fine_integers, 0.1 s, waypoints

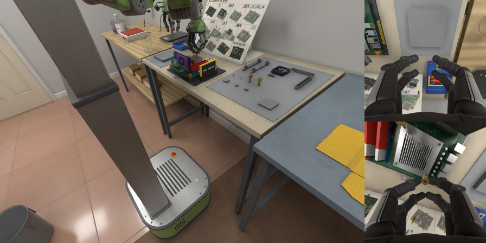R 468 180 871, 0 1 -100, -38 93 1, 13, tips 18 -14 146, 18 15 147, -18 7 144, -18 -7 144. L 460 398 952, 0 0 -100, 4 100 0, 28, tips 18 22 146, 18 -22 147, -18 -23 147, -18 22 146. Base. Camera -132 -549 1193, 37 65 -66, 80 -59 -13
46756,17979,87113,6052,-30807,-98,1347,1793,-1448,14590,1842,1499,14670,-1842,713,14399,-1842,-737,14375,45989,39804,95198,-642,-31407,-41,2788,1843,2199,14625,1842,-2188,14685,-1842,-2259,14663,-1842,2243,14647,0,0,0

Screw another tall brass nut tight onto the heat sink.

46971,18007,87300,6137,-30778,-74,1413,1789,-1585,14586,1842,1506,14653,-1842,853,14399,-1842,-875,14374,46007,39797,95193,-569,-31412,-26,2697,1843,2201,14623,1842,-2133,14679,-1842,-2268,14658,-1842,2155,14637,39,2,1
